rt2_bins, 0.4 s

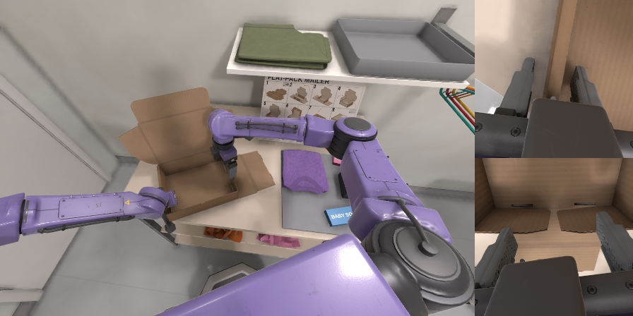R 504 -119 888, 0 0 -100, 99 16 0, 94. L 474 128 808, 44 1 -90, 0 -100 -1, 44. Base. Head -20 54. Camera 117 -26 1471, 56 -20 -81, -34 -94 0

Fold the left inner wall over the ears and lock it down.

0 121 103 133 146 156 74 106 129 128 128 128 128 127 244 128 128 128 128 128
